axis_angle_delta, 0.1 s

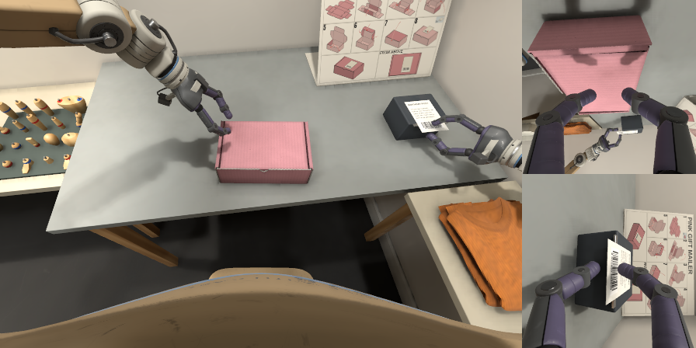R 504 -472 76, 74 57 -37, 42 5 91, 21, tips 0 -19 146, 0 18 147. L 481 82 134, 1 -53 -85, 100 -2 2, 30, tips 0 24 146, 0 -23 147. Base. Head 0 60. Camera 88 -2 565, 50 0 -87, 0 -100 0

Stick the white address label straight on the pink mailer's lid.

right position: 0.0 0.0 0.0; gripper: 1.1; thumb: 0.0 0.6 0.0; index: 0.0 -0.5 0.0
left position: 0.0 0.0 0.0; gripper: 2.3; thumb: 0.0 -0.3 0.0; index: 0.0 0.3 0.0
base: 0.0 0.0 0.0
head: 0.0 -0.1
